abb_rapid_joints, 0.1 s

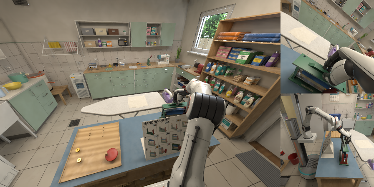R joints 39 30 79 16 51 -64, 674 -369 248, -1 1 -100, 100 -8 -1, 8, tips 20 52 176, 34 81 179, 8 82 178, -15 61 79, -31 59 72. Torso joints 587. Base. Camera 30 135 816, 83 -18 -53, -21 -98 0
MoveAbsJ [38.5,30.0,78.6,15.9,51.2,-63.6], vmax, fine, tool0;
g_MoveTo 8.4;
Set_thumb [20.4,51.6,176.4];
Set_index [33.7,80.6,178.8];
Set_middle [8.4,82.0,177.9];
Set_ring [-14.6,61.0,79.2];
Set_little [-31.2,59.2,72.3];
Set_torso [587.3];
Set_base [0.0,0.0,0.0];

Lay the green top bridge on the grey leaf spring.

MoveAbsJ [38.7,30.8,79.3,17.3,48.8,-64.1], vmax, fine, tool0;
g_MoveTo 0.0;
Set_thumb [23.2,72.5,169.0];
Set_index [31.1,67.8,173.8];
Set_middle [8.2,72.9,173.0];
Set_ring [-15.0,61.6,78.8];
Set_little [-30.5,59.1,72.4];
Set_base [0.1,0.1,0.0];
